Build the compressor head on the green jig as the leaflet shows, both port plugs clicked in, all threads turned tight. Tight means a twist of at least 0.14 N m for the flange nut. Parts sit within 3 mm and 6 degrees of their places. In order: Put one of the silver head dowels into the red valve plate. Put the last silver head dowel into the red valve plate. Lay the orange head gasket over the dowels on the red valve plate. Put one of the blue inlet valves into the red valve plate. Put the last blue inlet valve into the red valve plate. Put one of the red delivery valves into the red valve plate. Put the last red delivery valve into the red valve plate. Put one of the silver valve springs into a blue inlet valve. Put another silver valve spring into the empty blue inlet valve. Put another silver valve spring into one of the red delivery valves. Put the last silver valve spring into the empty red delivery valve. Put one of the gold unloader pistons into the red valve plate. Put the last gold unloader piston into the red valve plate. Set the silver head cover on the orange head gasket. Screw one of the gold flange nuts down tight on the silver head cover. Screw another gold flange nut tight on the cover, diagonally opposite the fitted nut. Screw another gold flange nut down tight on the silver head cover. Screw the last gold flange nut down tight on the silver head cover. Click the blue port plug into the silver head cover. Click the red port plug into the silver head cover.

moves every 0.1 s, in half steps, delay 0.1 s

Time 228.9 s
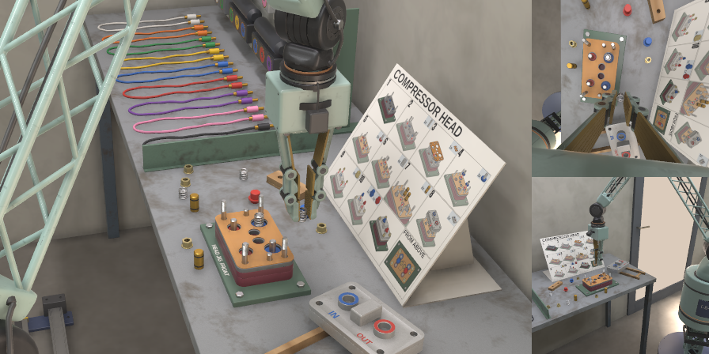C530 R518695566501600501596499529018e473523498

R456528496
R474546497
R488546498
R498536498
R500524500
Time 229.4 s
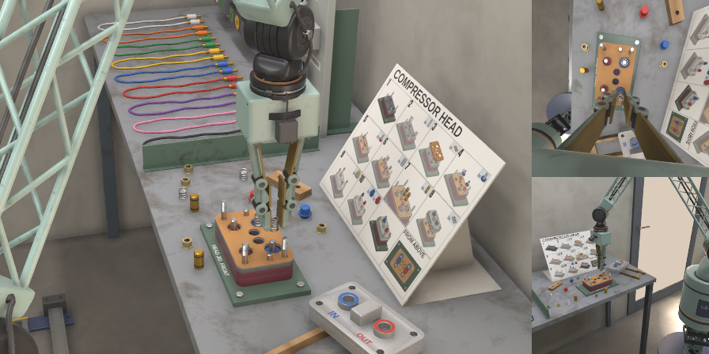C530 R510704565500600500596500529018e473527503

R500510500
hold
hold
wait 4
R500502500
R500504500
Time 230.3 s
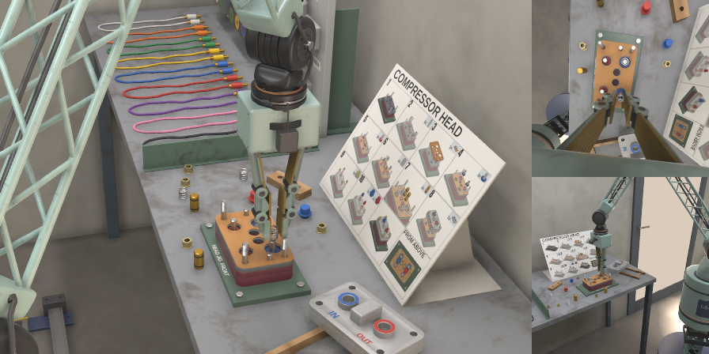C530 R510706565500600500596500529018e474527503

R500508500
R500510500
R500510500
R500510500
R500512500
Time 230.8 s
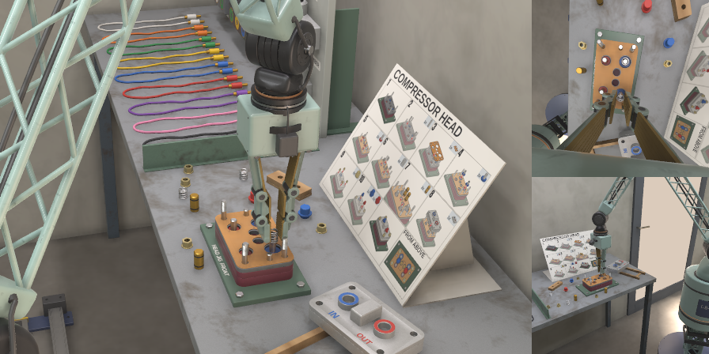C530 R510708565500600500596500529018e475529505

R500514500
R500512500
R500512500
R500512500
R500512500
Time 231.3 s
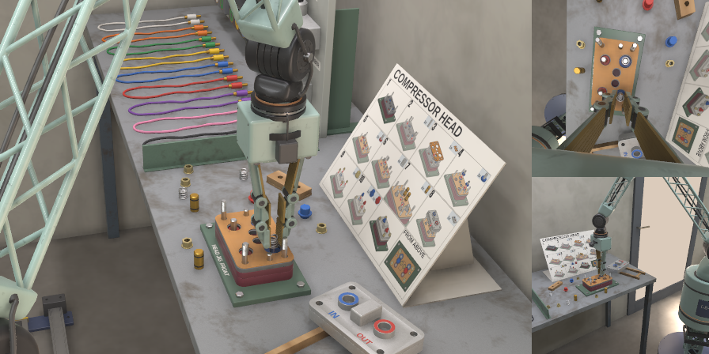C530 R510711565500600500596500529018e476530507

R500508500
hold
hold
R500500500500500500508
hold
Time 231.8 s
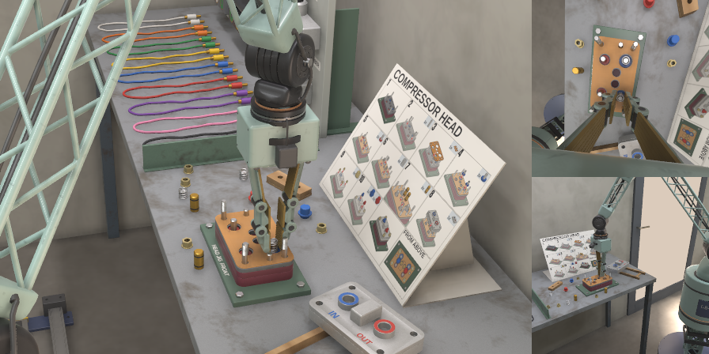C530 R510713565500600500596500529018e476531507

hold
hold
hold
R500486500
R500470502
R499454510
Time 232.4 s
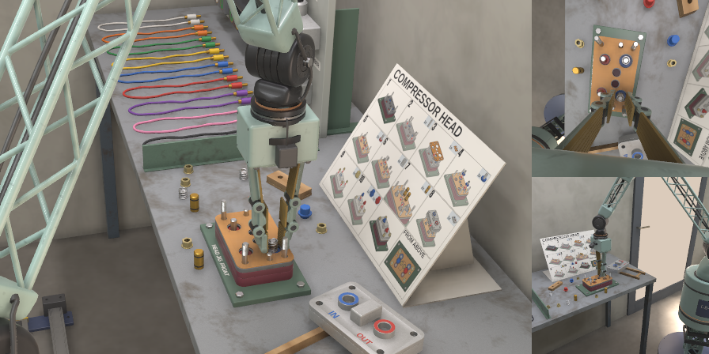C530 R510711565500600500596500529026e475529506

R497450524500500500511
R491458555
R485470583
R483488603
R482498607
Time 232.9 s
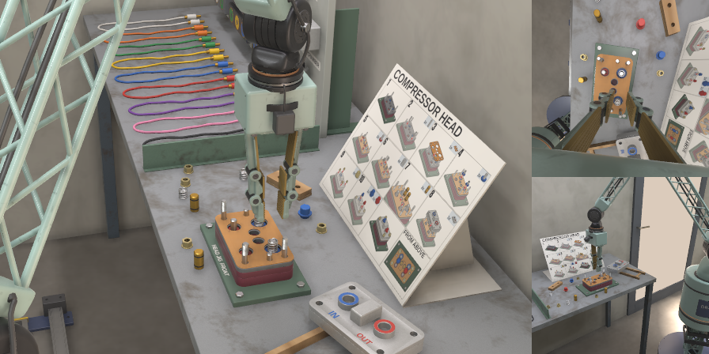C530 R508700578500600500596500529037e470530509

R480508610
R480512610
R482514609
R482516609
R482518609
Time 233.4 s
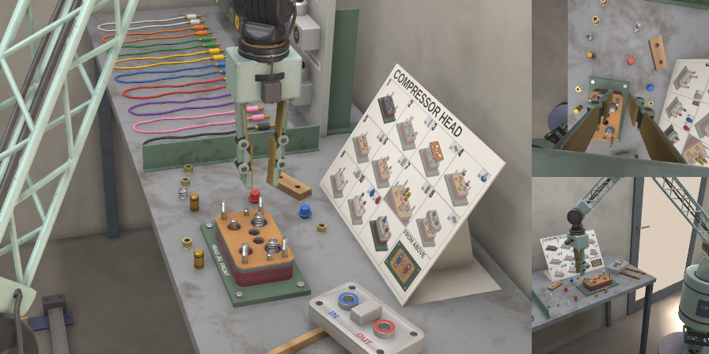C530 R503702606500600498596501529037e468543526

R482520609
R482522607
R482526607
R483530603
R484532593
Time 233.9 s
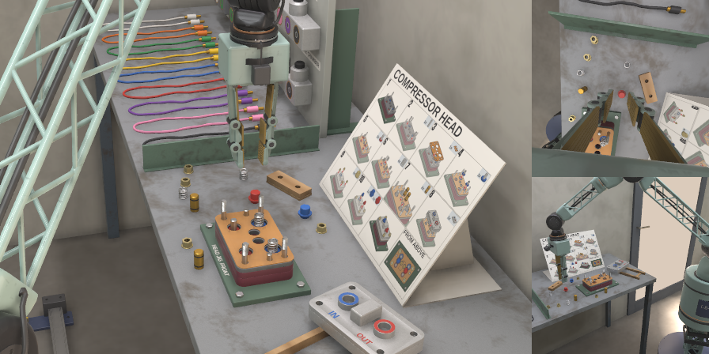C530 R498707633500600498596501529037e466561543

R487534573
R489534553
R496530530
R500524512
R500514502
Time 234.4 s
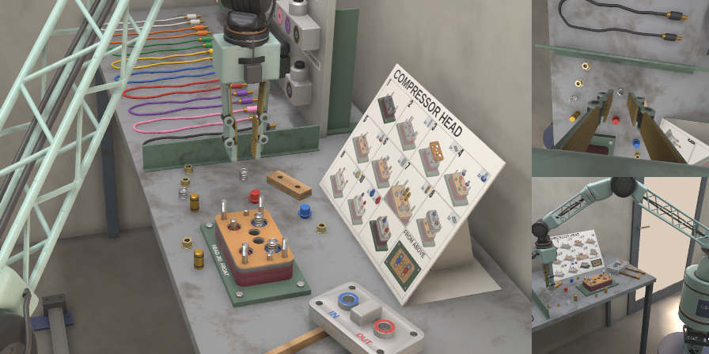C530 R496714648500600498596501529037e465573551

hold
R500500500
hold
hold
hold
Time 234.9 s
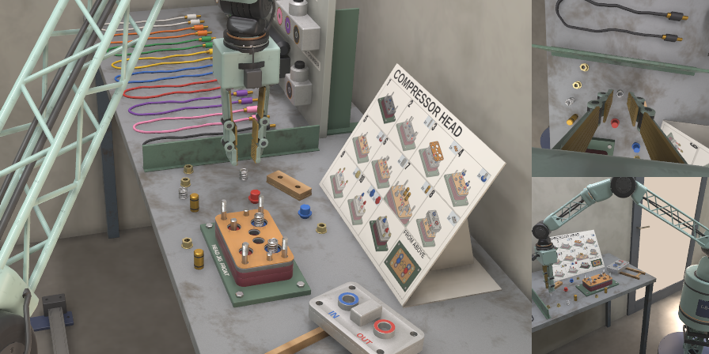C530 R496716648500600500596500529037e465572550

hold
R500510500
R500518500
R500532500
R500536500
R500532500
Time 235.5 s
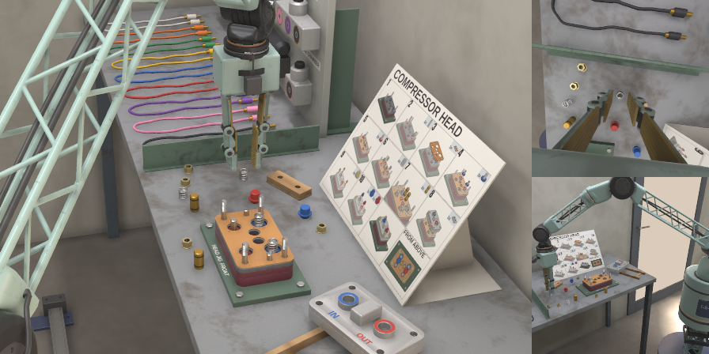C530 R496721648500600500596500529037e466575552

R500520498
R500510498
R500506500
hold
R500500500500500500479
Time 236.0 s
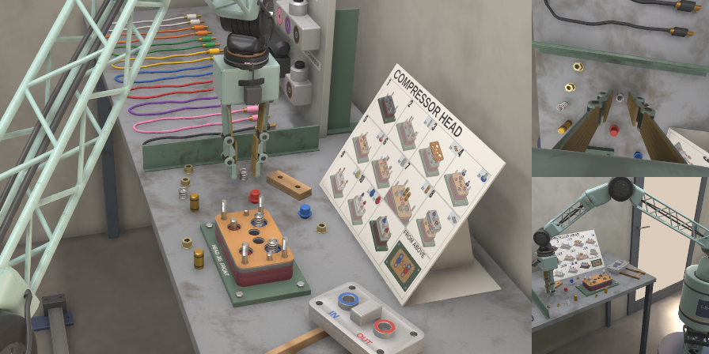C530 R496724648500600500596500529037e466577553

hold
hold
hold
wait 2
R500484500
R499466496
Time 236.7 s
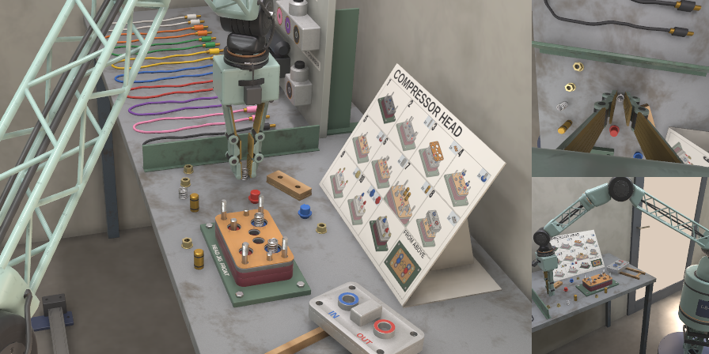C530 R496724648500600500596500529018e466576552

R499438480
R497422461
R497414441
R495422427
R497432417
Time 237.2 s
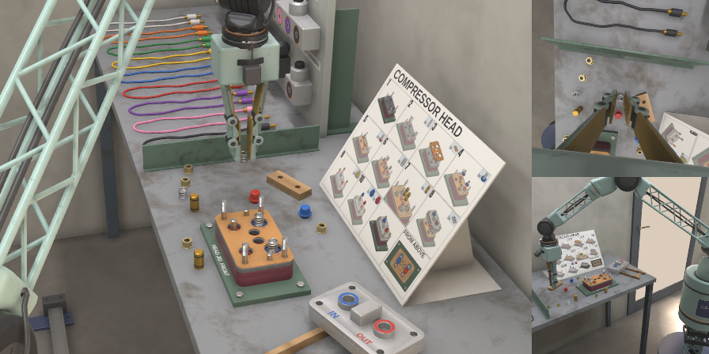C530 R495707639500600501596499529018e464558541

R493436410
R494442406
R494448402
R495452401
R493458398
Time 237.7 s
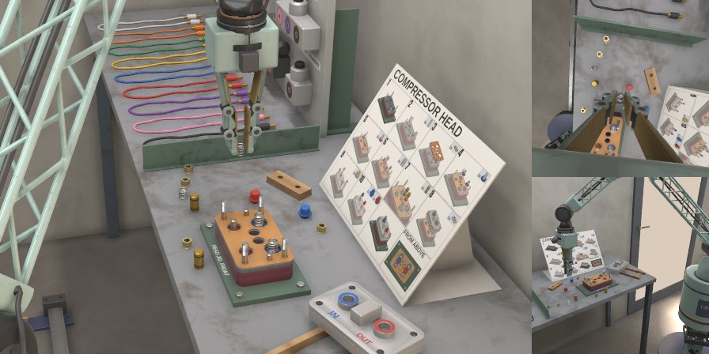C530 R494692615500600502596499529018e461536521

R493468396
R493482394
R494504402
R495528415
R496554437
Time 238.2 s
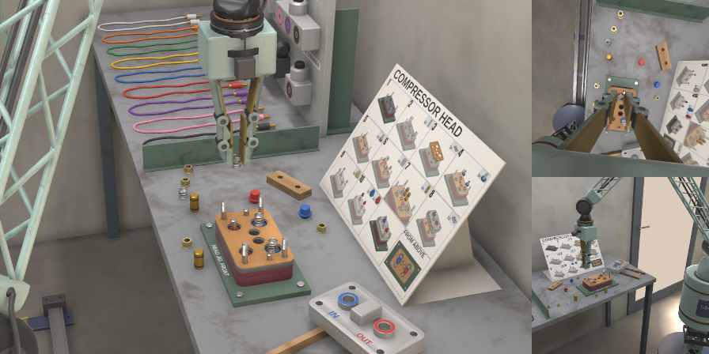C530 R493687589500600502596499529018e459524505

R497570459
R501572480
R501560492
R500542498
R500526500
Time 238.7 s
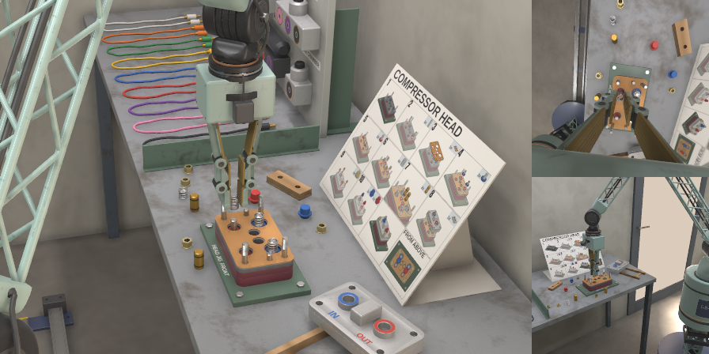C530 R492704581500600500596500529018e463529512

hold
R500502500
hold
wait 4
R500502500
R500504500
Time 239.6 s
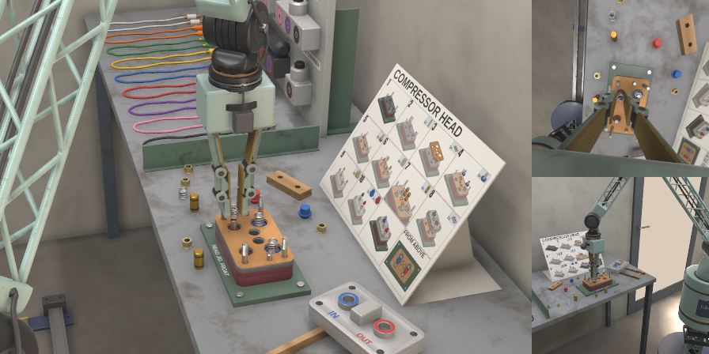C530 R492706581500600500596500529018e463530512

R500508500
R500510500
R500510500
R500510500
R500512500
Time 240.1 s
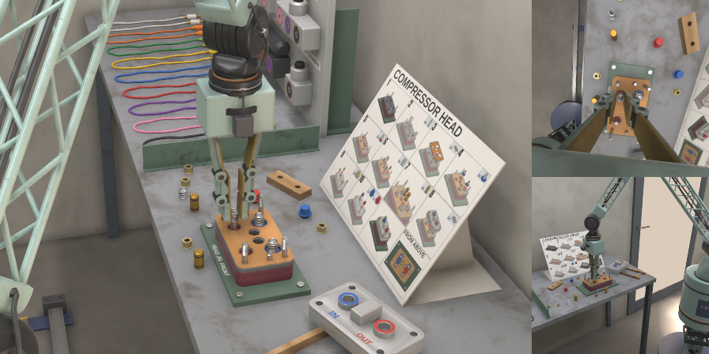C530 R492708581500600500596500529018e464531514

R500512500
R500512500
R500512500
R500512500
R500512500
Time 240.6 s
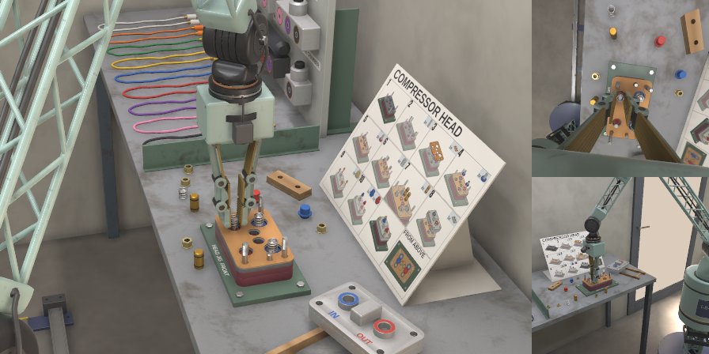C530 R492711581500600500596500529018e465533516

R500510500
hold
R500500500502500500497
hold
hold
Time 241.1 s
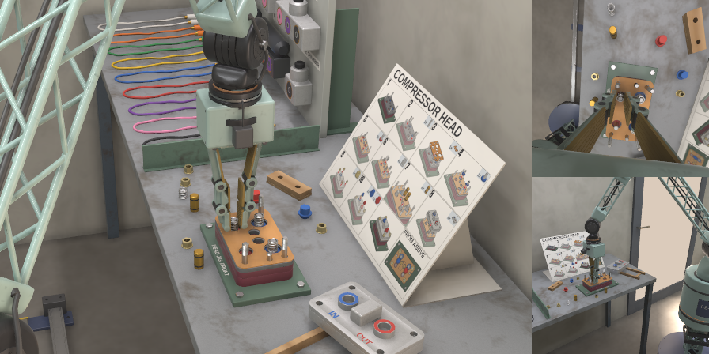C530 R492713581500600500596500529018e465533516

hold
hold
R500500500498500500508
hold
hold
hold
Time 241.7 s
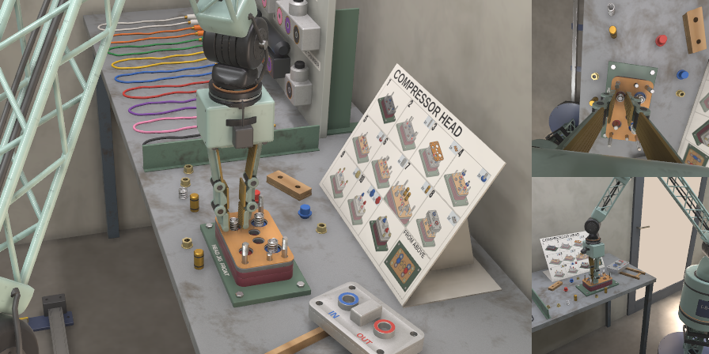C530 R492713581500600500596500529026e465534516

R500492500
R500478500
R500456500
R498434502
R492428513500500500511
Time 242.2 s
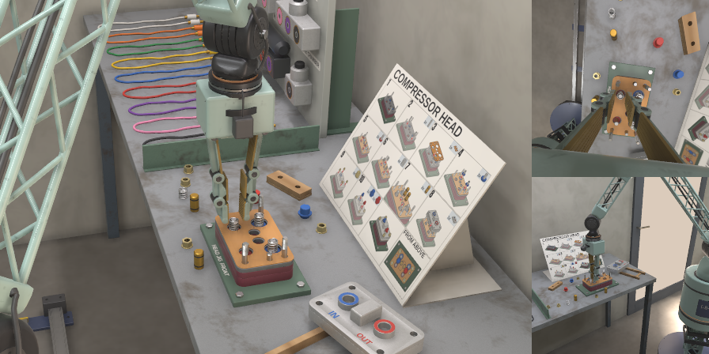C530 R492704582500600500596500529026e463529512

R480440532
R466466558
R451488582
R446508594
R443520598
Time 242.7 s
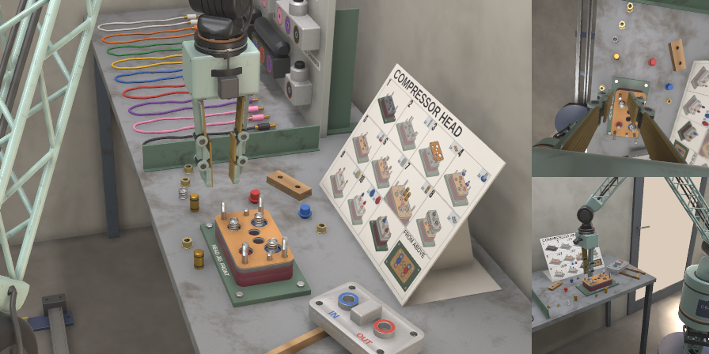C530 R483696597500600499596500529037e456531516

R443528598
R443536596
R446544590
R451550582
R461552568
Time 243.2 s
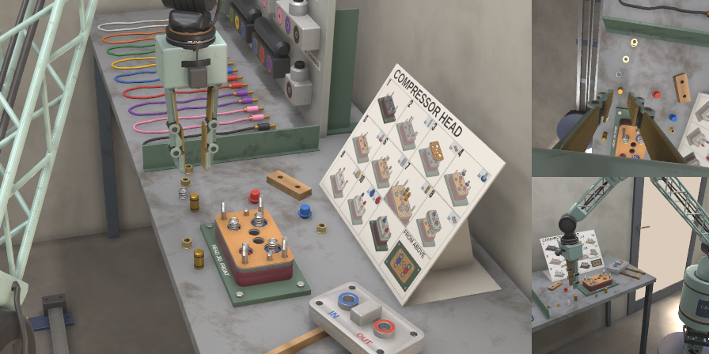C530 R469705621500600498596500529037e449545534

R474556547
R485550524
R493538511
R498520504
R500508500504500501500
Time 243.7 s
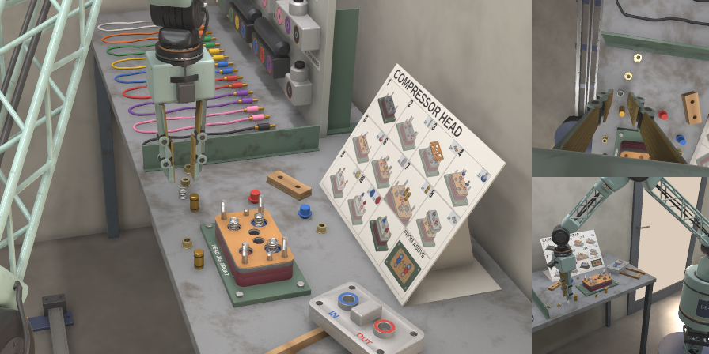C530 R465715627500600499596500529037e448553541

hold
hold
hold
hold
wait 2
R500508500
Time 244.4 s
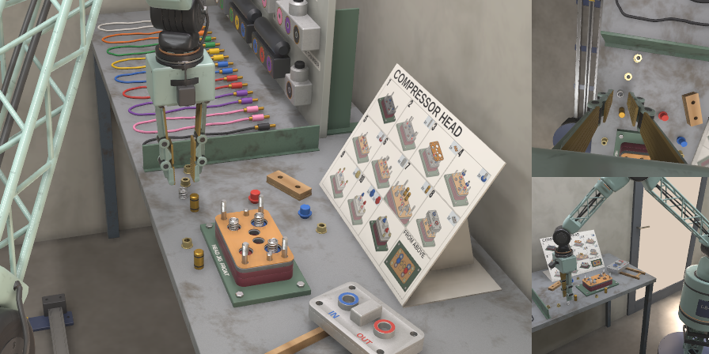C530 R465716627500600500596500529037e448553541

R500518500
R500532500
R500538500
R500532500
R500520500
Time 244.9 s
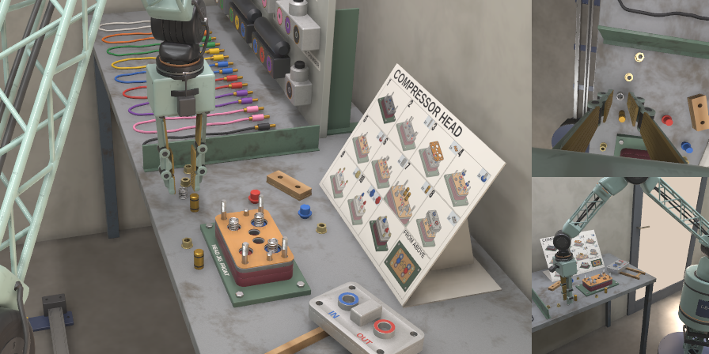C530 R465723627500600500596500529037e449557544

R500508500
hold
R500502500
R500500500500500500479
hold
hold
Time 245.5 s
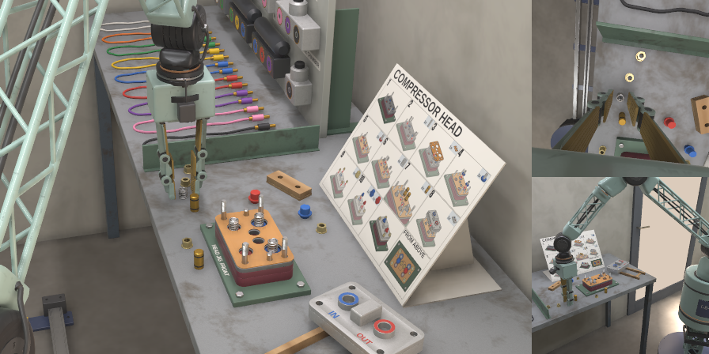C530 R465724627500600500596500529037e449557544

hold
hold
hold
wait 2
R500484500
R502466496
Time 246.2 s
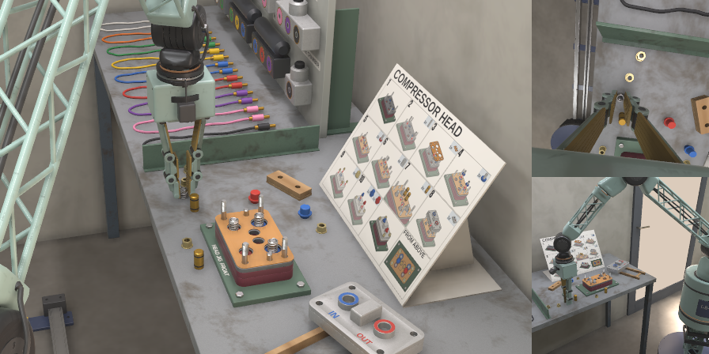C530 R465723627500600500596500529018e449557544

R509440481
R519426464
R530424441
R538436424
R543452413
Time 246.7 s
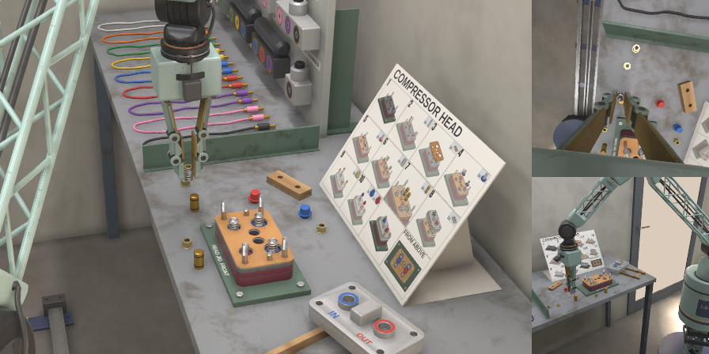C530 R471707616500600501596500529018e450542530

R546460407
R549470403
R549474403
R549482403
R551486402
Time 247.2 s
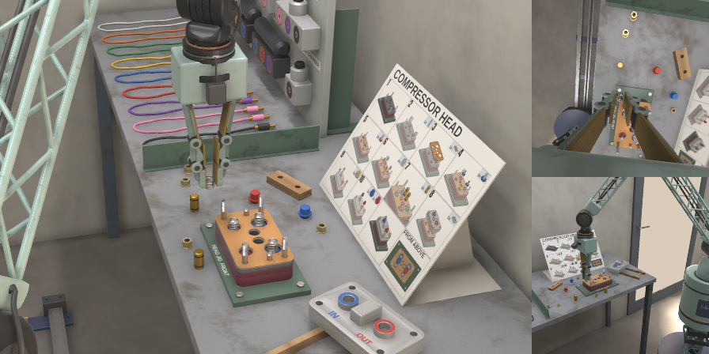C530 R483698592500600502596500529018e457529513

R551492400
R551496402
R546506405
R543518417
R530530437
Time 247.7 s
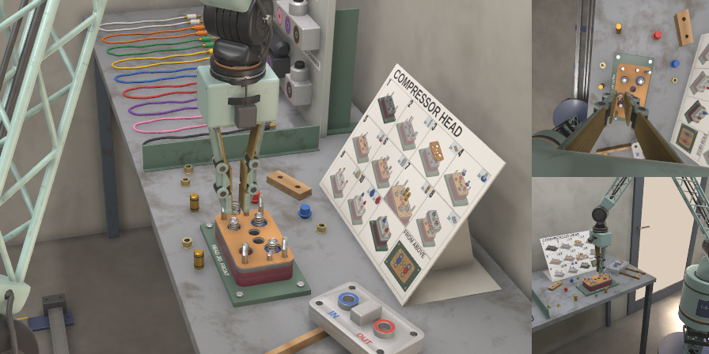C530 R495699568499600502596500529018e464522500

R519538460
R509534481
R505526495
hold
hold
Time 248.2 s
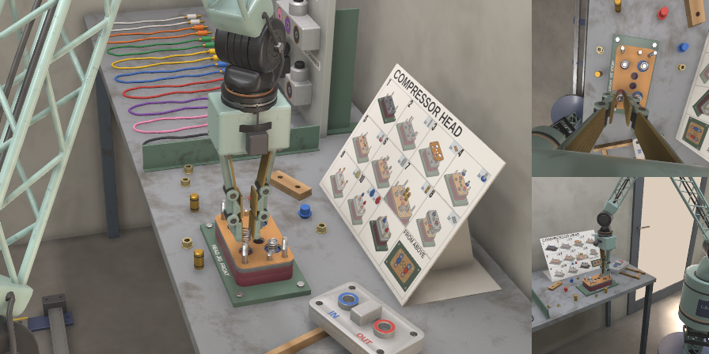C530 R498706562500600500596500529018e467524502

R500500500
hold
hold
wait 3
R500502500
R500504500
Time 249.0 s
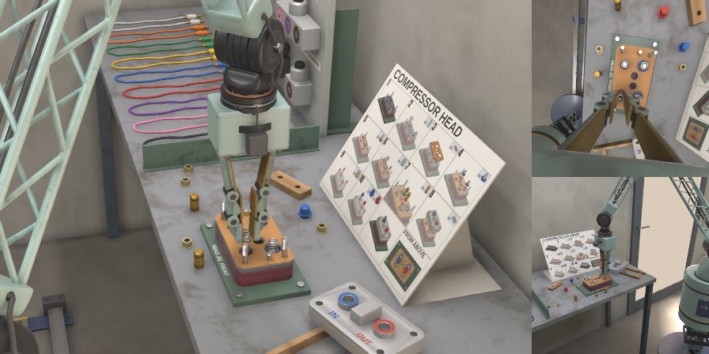C530 R498706562500600500596500529018e467524502

R500508500
R500510500
R500512500
R500512500
R500512500
